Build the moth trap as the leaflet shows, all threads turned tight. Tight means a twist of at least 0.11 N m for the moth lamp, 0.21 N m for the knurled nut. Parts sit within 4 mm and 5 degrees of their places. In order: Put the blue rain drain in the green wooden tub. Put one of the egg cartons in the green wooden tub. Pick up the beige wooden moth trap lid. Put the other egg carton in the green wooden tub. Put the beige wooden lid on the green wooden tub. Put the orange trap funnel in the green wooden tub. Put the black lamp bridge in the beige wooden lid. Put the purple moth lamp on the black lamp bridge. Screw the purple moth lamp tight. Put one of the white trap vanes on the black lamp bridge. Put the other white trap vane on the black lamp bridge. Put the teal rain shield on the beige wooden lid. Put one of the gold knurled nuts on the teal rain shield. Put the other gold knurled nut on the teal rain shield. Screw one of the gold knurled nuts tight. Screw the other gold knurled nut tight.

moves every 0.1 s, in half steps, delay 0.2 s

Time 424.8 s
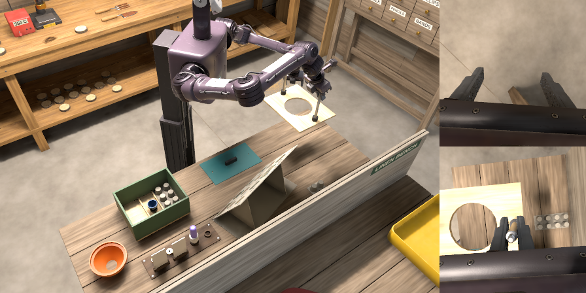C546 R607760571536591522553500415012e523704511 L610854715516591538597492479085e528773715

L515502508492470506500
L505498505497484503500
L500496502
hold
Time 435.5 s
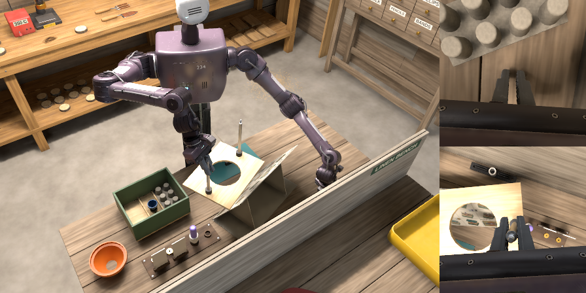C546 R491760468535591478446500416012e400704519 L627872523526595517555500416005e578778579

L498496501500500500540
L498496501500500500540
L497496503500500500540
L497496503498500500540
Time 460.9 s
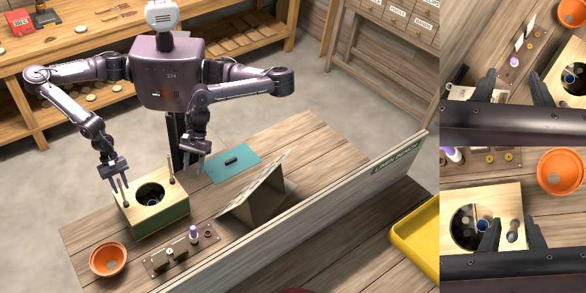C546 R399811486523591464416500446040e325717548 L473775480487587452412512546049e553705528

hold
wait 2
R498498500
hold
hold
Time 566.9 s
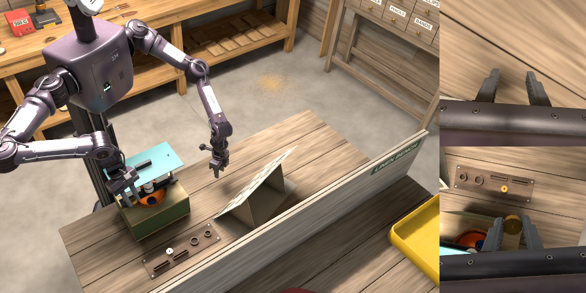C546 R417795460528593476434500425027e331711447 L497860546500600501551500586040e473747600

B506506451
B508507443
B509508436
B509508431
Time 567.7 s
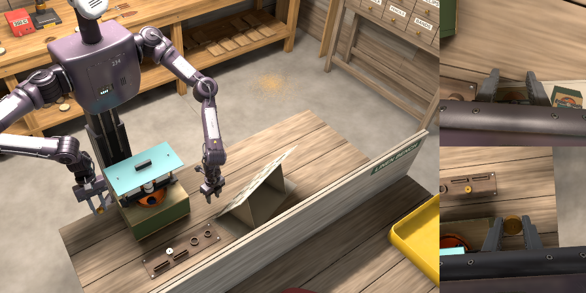C546 R386795450519593468413500450027e301711464 L489860506500600501576500565040e483747566

B510509422
B510509424
B510508428
B509507434
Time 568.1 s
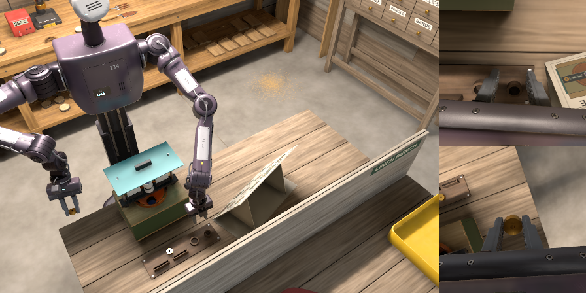C546 R360795449511593465404501472027e282711484 L474860479500600501589499546040e483747539

B508507440
B506506448
B505505456
B504504465
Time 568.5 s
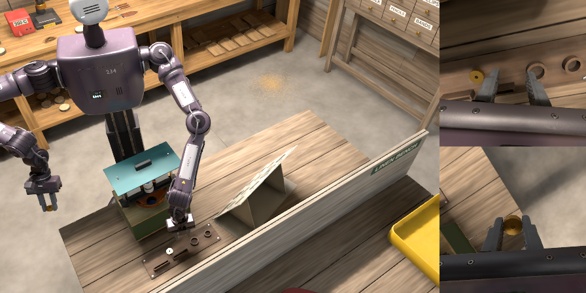C546 R339795453504593463400501492027e269711503 L456860459500600501596499526040e478747516

B503504475
B502502486
hold
hold
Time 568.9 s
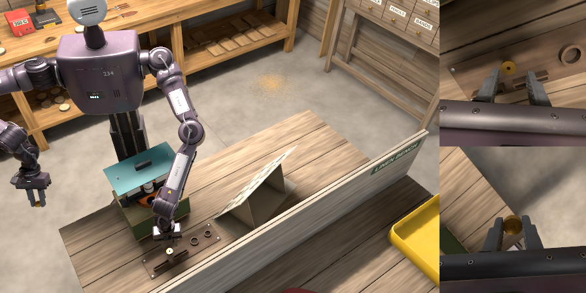C546 R328795457499593463400501503027e264711515 L445860451501600501599499515040e473747505

hold
hold
L500518502
L500536502
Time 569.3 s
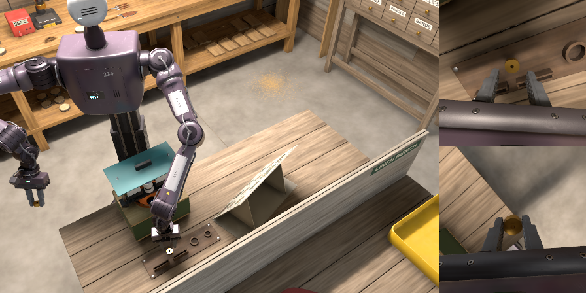C546 R328795457499593463400501504027e264711515 L445860450500600501599499515040e473747504

L500540502
L501534502498500500500
L501530504
L501526504
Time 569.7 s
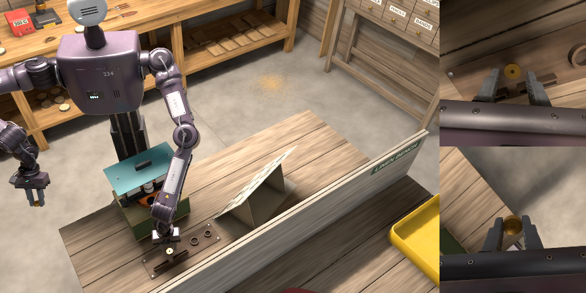C546 R328795457499593463400501504027e264711515 L445866450500600501599499515040e467751503

L501512502
L501502502
hold
L501498504500500500460
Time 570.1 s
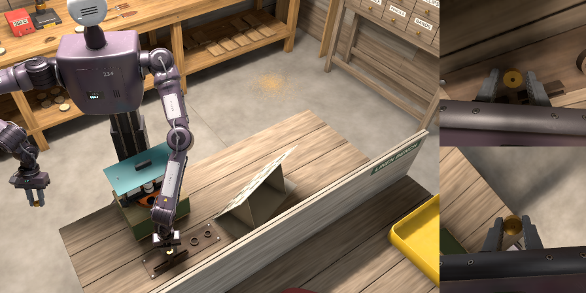C546 R328795457499593463400501504027e264711515 L445872450501600500599499515040e462754504

hold
hold
hold
hold
hold
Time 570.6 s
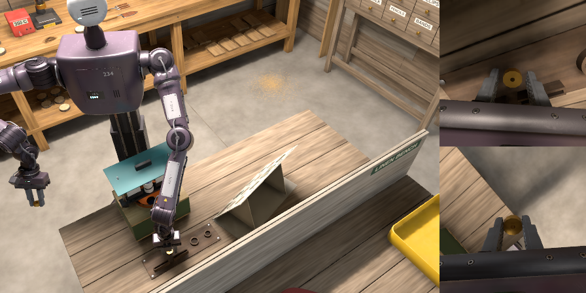C546 R328795457499593463400501504027e264711515 L445872450501600500599499515030e462754504

hold
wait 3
R509492504501484504500 L501488502
R518486504502466509500 L500474502
R525482506501452513500 L499448504496504501500
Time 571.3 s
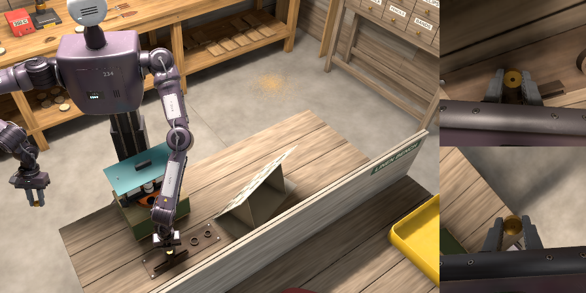C546 R328795458500593463400499499027e264711515 L444871450501600500599499515025e463753504

R529478509501444513500 L496422507494508499500
R531476509503440513500 L494402509490514498500e575448505
R531476509503440515500 L489394510488520497500
R529478509503440515500 L487394511488520497500
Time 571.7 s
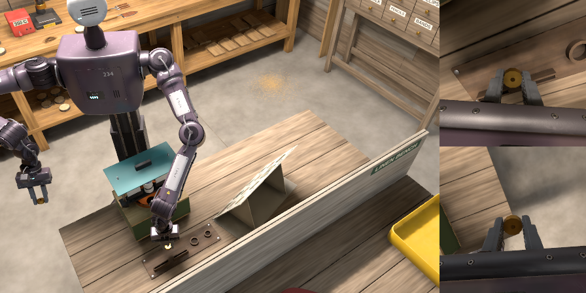C546 R333791458504594465407492465027e265710514 L444859450501600497599499510025e474749505

R529478507505440514500 L483392510486520499500
R527480506505440514500e517484473 L483392510486522499500e527474508
R526480510505440514500 L485394511486522497500e535450508
R526478510507440512500 L487394511486522497500
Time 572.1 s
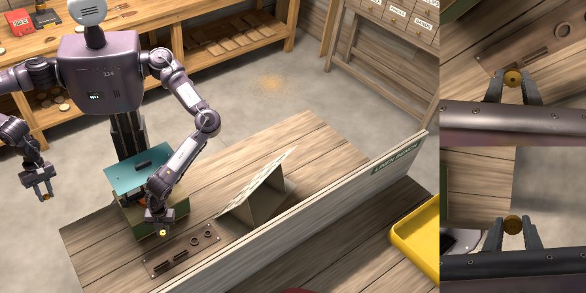C546 R339787459509595471433485427027e267708510 L441835452502599486600497495025e488737508

R526478510509440512500 L487392511486520497500
R526480510509440512500e529474464 L485392511486520497500
R524480510509440512500e533456465 L486394509486520499500
R524480510509440512500e541442464 L484394509486520499500e516444504
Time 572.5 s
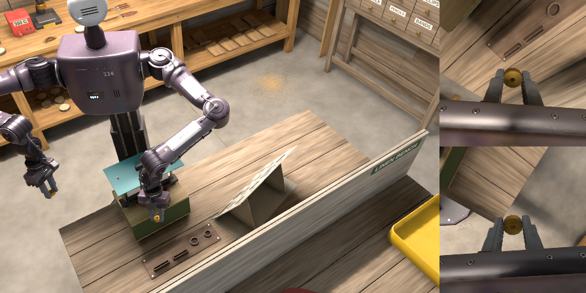C546 R346782461510598483480486403027e272703503 L437809454501596473597493478025e497724512

R524480510511440513500e547434466 L482394514488522497500e508424500
R521480509512444511500e550440471 L472398524495524495500e499412487
R519480508510448511500e545458474 L457410535501524494500e484406480
R512486509506458508500e538474478 L440434554514524495500e462408471
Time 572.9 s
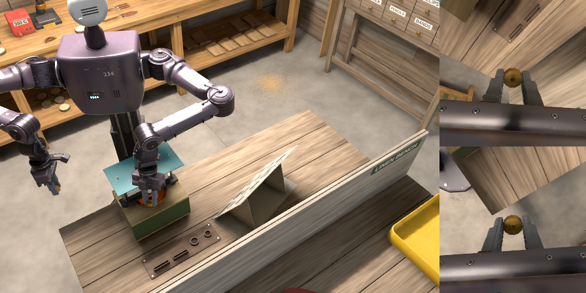C546 R351778463506600496525494403027e282690496 L433786457498594465592489463025e500709512

R509490506505470505500e530478484 L424456569524526493500e441410462
R503494503503486503500e519486490 L418480577530524493500e420418455
L418494579535522492500e410426456
R499498504500500500500 L425500573532518493500e412446463
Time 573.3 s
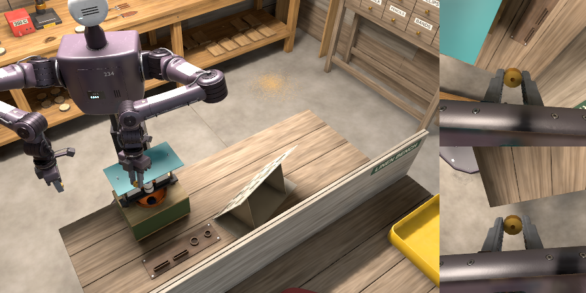C546 R353776464502600501547500412027e287686493 L421776468497597477584490447025e492694507

L438500562528514494500e424466472
L465500537517508498500e455484483
R503498503 L489500514e485496494
hold
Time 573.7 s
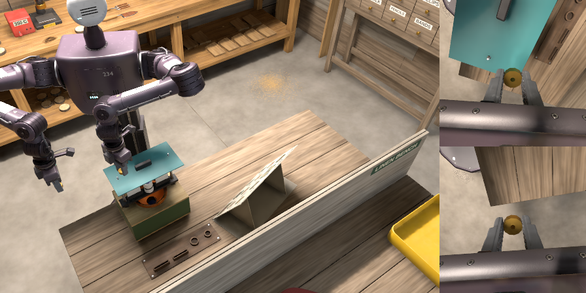C546 R352776464502600501548500412027e287685493 L406776482501600499576498435025e474681500

hold
B499501501
L500498502 B494506508
B484516521
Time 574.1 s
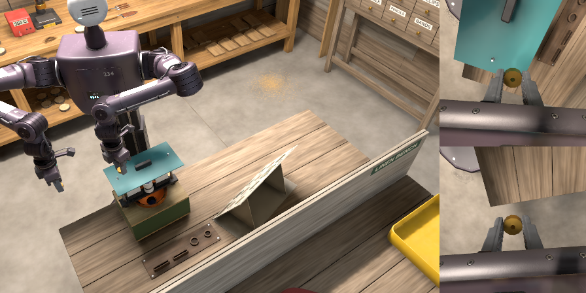C546 R353776464502600501547500412027e288685493 L406776483501600500576500435025e473680499

B473527534
L515496514500500502500 B465535544
B462539549
B463538548
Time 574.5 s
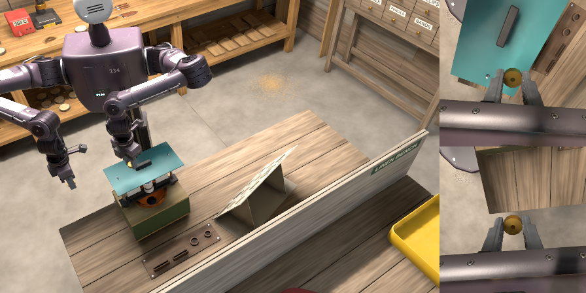C546 R367777470502600502554500416027e298685494 L418776493501600501581499441025e483680512

B469532540
R486504491500500498500 B478522528
B490510514
hold
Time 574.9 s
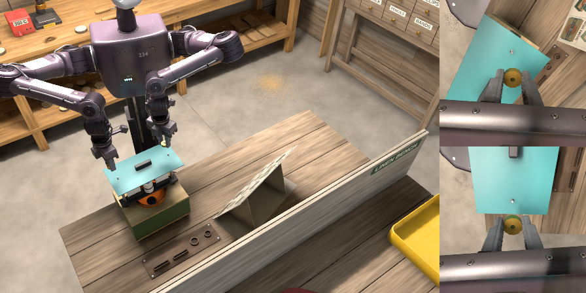C546 R397775489501600500565500424027e323685501 L445776518500600500588500453025e504680544

hold
hold
hold
hold
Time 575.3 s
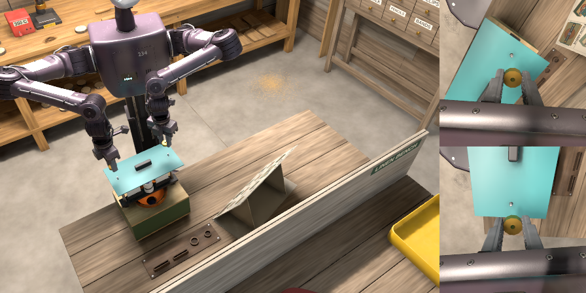C546 R396777487502600501566500425027e327685502 L444776517501600501589500454025e506680548

hold
hold
hold
hold
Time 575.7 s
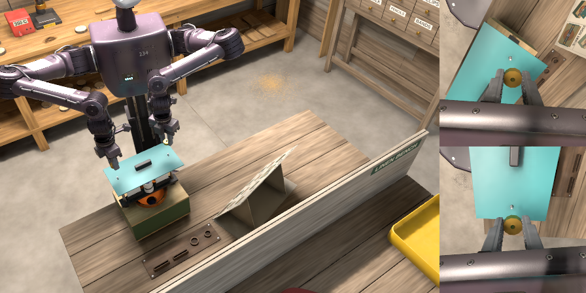C546 R398776489501600500566499425027e327685502 L445776519500600500589500454025e507680549

R497512505500494500500 L497510505500510500500
R497522512498488501500 L495520513498518500500
R498530510498490501500 L497530512498514500500
R501530506 L501534506
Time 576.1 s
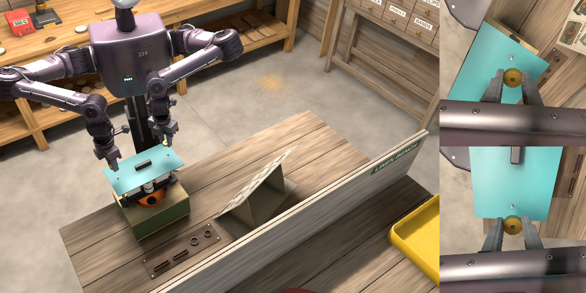C546 R397778489501600501568500427027e327685502 L444778519501600501586500449025e506681549

R501520504 L501522502
hold
R500498502 L501500502
hold
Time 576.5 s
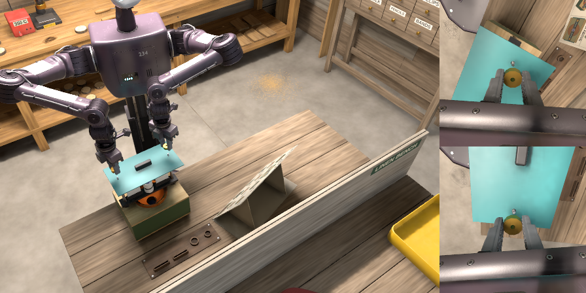C546 R397783489501600500570500429027e328688501 L444783520501600500584499446025e506684547

hold
hold
R503518503 L501516504
R503534503 L501534504
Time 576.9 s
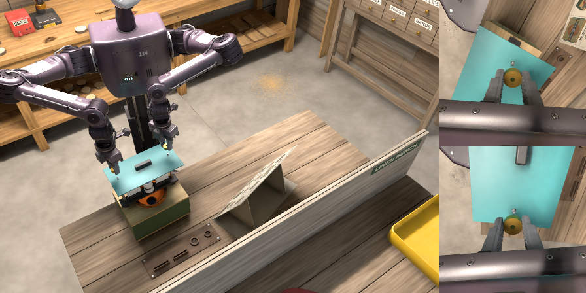C546 R397783489501600500570499429027e328688501 L444783520501600500584499446025e506684547

R504536501 L503536505
R504528501 L503528505
R501522504 L501522504
R499516504 L499516504
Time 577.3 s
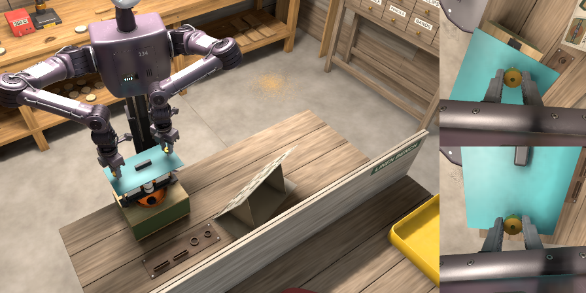C546 R397790489501600500570500429027e330691499 L445790520501600500584499446025e505687545

R499508504
hold
R501498502
L501500502500500502500
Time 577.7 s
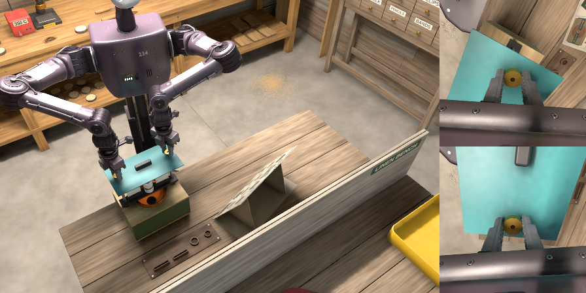C546 R397793489501600500570499429027e330692498 L444793520501600500584499446025e505690544

Le500496502
L501498504
hold
R499498504500500500504 L500500502500500500504
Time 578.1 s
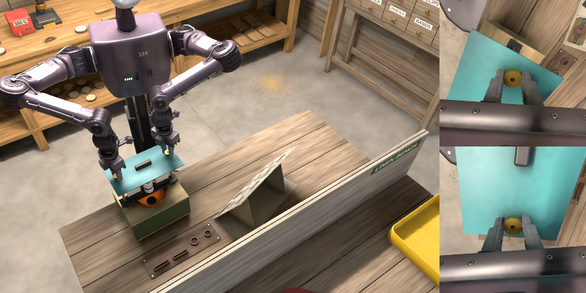C546 R398793489501600500570499429027e330693498 L445793520500600500584500446025e505689544

R501502504 L500504502
R501506502500508500500 L501506504500508500500
R501504502500546500500 L501504504500546500500
R501500502500586500500e505508497 L501500504500588500500
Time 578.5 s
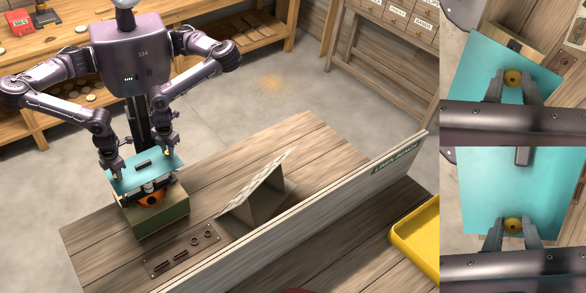C546 R397793489501600500570499428027e330693498 L444794520500600500584500445025e505689544

R501500504500604500500 L499500504500606500500
R499500504500608500500 L499500504500608500500e484476498
R499500504502610500500 L499500504500610500500
R501500504502610500500 L499500504500610500500e480472499
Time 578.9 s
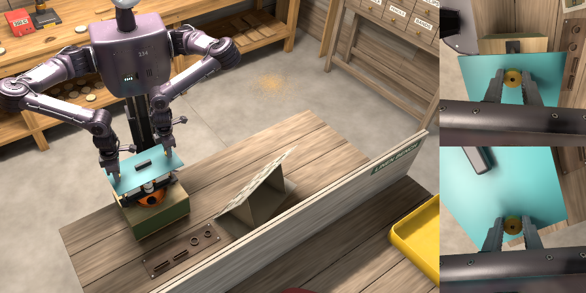C546 R398794489501600500514500401027e330694498 L445794520500600500535500406025e503686544

R501500506500608500500 L501500504500610500500
R501500506500608498500 L501500504500610500500e479474501
R501500506502610499500e498508500 L501500504500610500500
R501500506502610500500e509490498 L501500504500610500500
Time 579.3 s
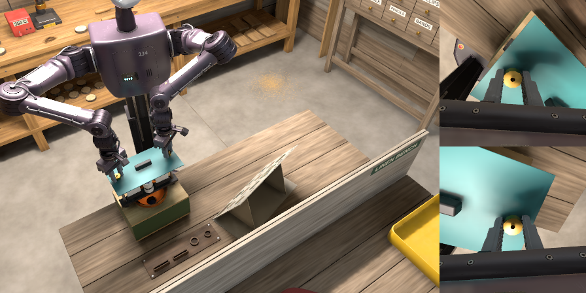C546 R397794489501600499437500423027e329698498 L445794520500600500454500411025e500680544

R501500506502608500500 L501500504500610500500
R503500507502608499500 L501500504500610500500
R503500507502610499500e502508499 L501500504500610500500e471474501
R503498507502610499500e509490498 L501500504500610500500e482484500
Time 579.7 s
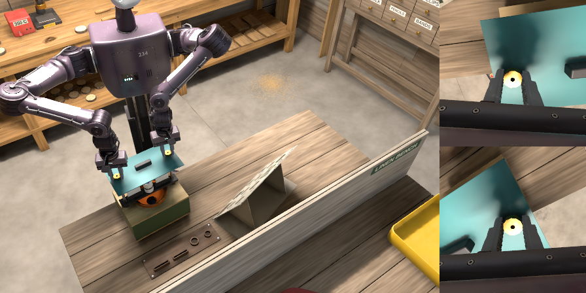C546 R397794489501600499400501505027e328699498 L444794520500600500401500484025e494673545

R503498507502608500500 L501500504500610500500e492496498
R503498507502608500500 L503500505500610500500e499502498
R504498507500610498500e502500499 L503500505500610500500e499502498
R503498505500610498500e506492499 L501500504500610500500e500504498
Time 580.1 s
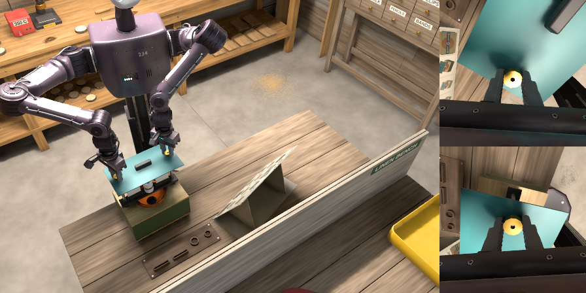C546 R397794489500600500435500576027e329699498 L444794520500600500422500563025e491670546

R503498505502608499500 L501500504500608500500e499502498
R503498505502608499500 L503500505500608500500e505508497
R503498505500610500500e507498497 L503500505500610500500
R503498503500610500500e509494498 L503498503500610500500e500504498
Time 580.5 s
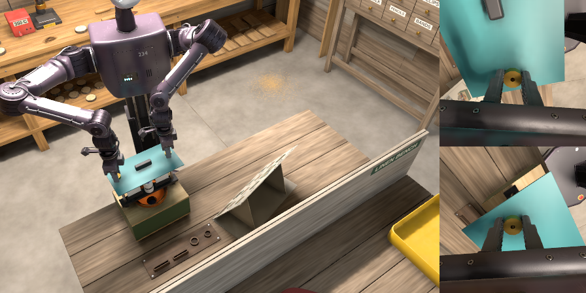C546 R397794489501600500512500599027e328699498 L444794520500600500493500600025e492671546

R503498503502610499500 L503498503498610500500
R503498503502604499513 L503500503500604500515
R501498502500574500500e502504499 L501500502500576498500
R501498502500542500500 L501500502498542500500
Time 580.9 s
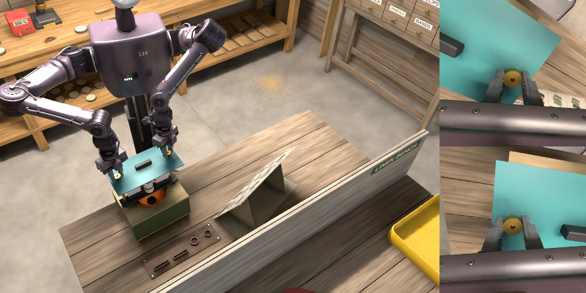C546 R397794489501600500575499566027e329699498 L444794520500600500561500579025e491670546

R501498502500520500500 L503498503498518500500
L503498503500506500500
hold
L500500502
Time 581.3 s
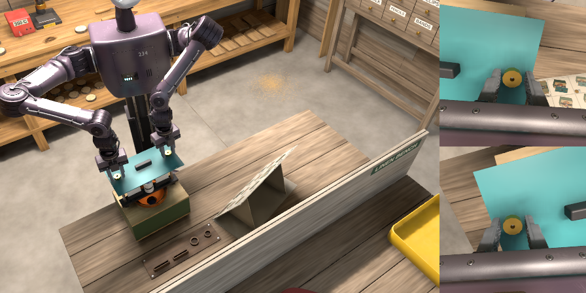C546 R397794489501600500591500542040e329700498 L445794520500600500581500559040e488668546

hold
hold
hold
R501498502500456500500 L501498502500456500500
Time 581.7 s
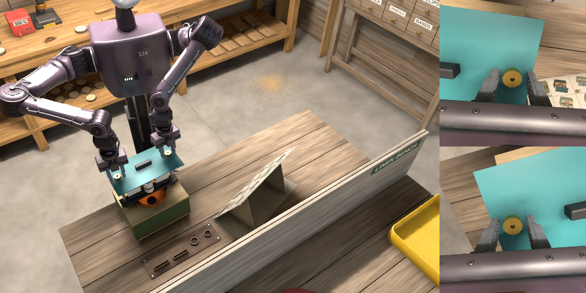C546 R397794489501600500591499542040e328700498 L445794520500600500581500558040e488668546

R501498502500412500500 L501498502500412500500
R501500502500396500500e504488499 L501500502500396500500
R501500504498396500500 L501500502500396500500
R501498504498396500500 L501498502498396500500
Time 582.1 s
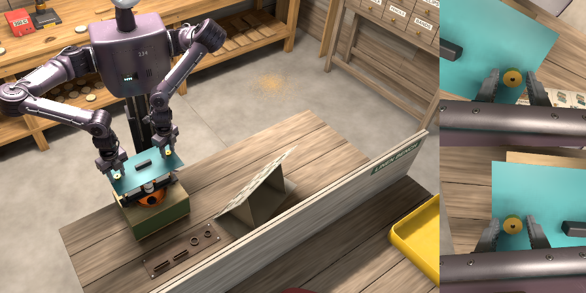C546 R397794489501600500558499582040e329699498 L445794520500600500541500591040e492671545

R501498504498396501500e511484498 L501498504498396500500
R501498504500396502500 L501500504500396500500
R501498502500396500500 L501500502500396500500
R501498502500396500500e508484500 L501498502500396500500e517526496
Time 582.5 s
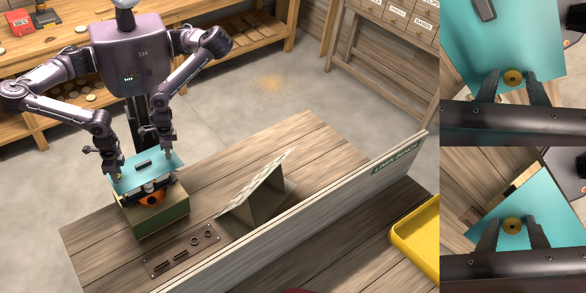C546 R397794489501600500493500600040e329696498 L445794520500600500474500597040e496676545

R500498502498396500500 L500498502500396500500
R501498502498396500500 L500500502498396500500
R501500502498396500500e512482501 L501500504498398500500e515522499
R501498502498396500500 L501498504500398500500
